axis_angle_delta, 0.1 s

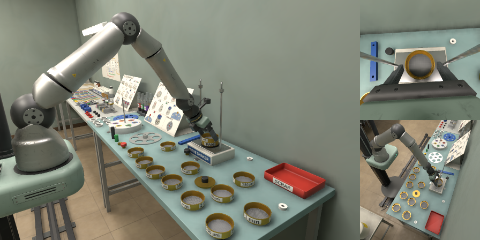R 702 -1 105, 58 3 -82, 5 -100 0, 89. Base. Camera 44 -810 500, 51 81 -29, 84 -54 -3

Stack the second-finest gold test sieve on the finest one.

position: -3.1 -0.1 1.5; rotation: 0.00 0.00 -1.00 1.0
